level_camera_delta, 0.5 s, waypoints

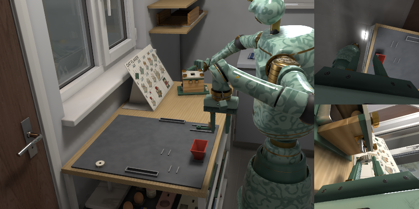R 170 685 1910, -72 0 -70, 0 -100 -1, 31. L 195 563 970, 1 100 0, -94 1 34, 38. Base. Camera 772, -2 43 90, 100 5 0

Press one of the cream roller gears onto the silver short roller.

R500501490500499500470 L500500500 B500500500
